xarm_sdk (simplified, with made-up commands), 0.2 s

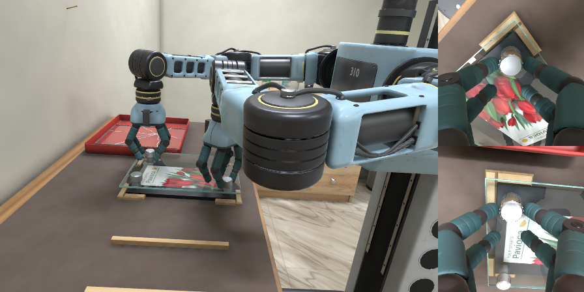R 564 -75 815, 0 -1 -100, -100 -9 0, 25, tips 19 -20 131, 19 21 131, -19 20 131, -19 -21 131. L 381 37 814, 0 0 -100, 64 76 0, 23, tips 19 20 131, 19 -20 131, -19 -25 131, -19 20 131. Base. Camera 410 653 1118, -3 -94 -35, -100 1 7
right.set_servo_cartesian([563.6, -75.2, 815.2, -179.7, -0.3, -84.6])
right.set_gripper_position(191)
right.move_thumb(19.0, -20.4, 130.7)
right.move_index(18.6, 20.9, 130.8)
right.move_middle(-18.6, 19.6, 131.0)
right.move_ring(-18.6, -20.7, 130.6)
left.set_servo_cartesian([380.6, 37.4, 813.9, 179.9, -0.1, 139.9])
left.set_gripper_position(178)
left.move_thumb(18.6, 19.6, 131.1)
left.move_index(18.6, -19.9, 131.2)
left.move_middle(-18.6, -25.1, 131.2)
left.move_ring(-18.6, 19.9, 130.9)
base.move(0.0, 0.0, 0.0)

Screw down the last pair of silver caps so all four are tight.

right.set_servo_cartesian([564.1, -75.1, 815.6, -179.8, -0.4, -85.0])
right.set_gripper_position(143)
right.move_thumb(18.5, -18.4, 130.7)
right.move_index(18.6, 17.6, 130.7)
right.move_middle(-18.6, 16.4, 131.0)
right.move_ring(-18.6, -18.6, 131.1)
left.set_servo_cartesian([380.5, 37.0, 813.5, 179.9, 0.1, 139.5])
left.set_gripper_position(54)
left.move_thumb(18.6, 15.2, 129.6)
left.move_index(18.6, -12.9, 129.2)
left.move_middle(-18.6, -16.6, 129.2)
left.move_ring(-18.6, 13.3, 128.9)
base.move(0.0, -0.1, 0.0)
